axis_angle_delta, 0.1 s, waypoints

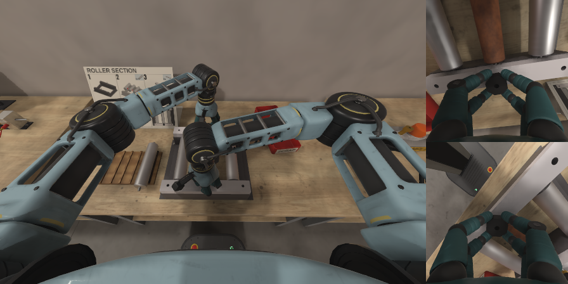R 307 26 128, 0 0 -100, 75 66 0, 13, tips 19 -14 130, 19 14 130, -19 15 130, -19 -15 130. L 563 24 128, 0 0 -100, 17 98 0, 13, tips 19 14 131, 19 -16 131, -19 -15 130, -19 15 131. Base. Head 0 53. Camera 131 0 584, 60 0 -80, 0 -100 0

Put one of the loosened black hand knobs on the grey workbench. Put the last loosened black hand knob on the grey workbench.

right position: -0.1 0.0 0.5; rotation: 0.00 0.00 1.00 29.5; gripper: 0.0; thumb: 0.0 1.2 -0.5; index: 0.0 -1.8 -0.8; middle: 0.0 -1.8 -0.8; ring: 0.0 1.7 -0.8
left position: -0.2 0.0 0.4; rotation: 0.00 0.00 1.00 31.0; gripper: 0.0; thumb: 0.0 -1.2 -0.5; index: 0.0 1.8 -0.8; middle: 0.0 1.7 -0.7; ring: 0.0 -1.7 -0.7
base: 0.0 0.0 0.0
head: -0.4 -0.3
